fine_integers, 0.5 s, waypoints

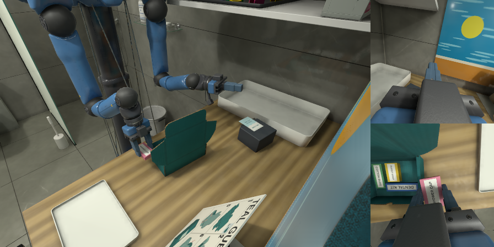R 483 -143 107, 26 2 -97, 9 -100 1, 48. L 597 269 292, 94 30 13, 31 -95 0, 0. Base. Camera 1010 -358 668, -61 50 -62, 63 77 0
48251,-14281,10668,-31066,-1379,-4113,4765,59676,26914,29206,-19031,-2977,-21784,0,0,0,0

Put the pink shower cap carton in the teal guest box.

49828,-5904,10541,-31224,1232,-4097,4574,59704,26923,29183,-19061,-2957,-21761,419,-3,8,6
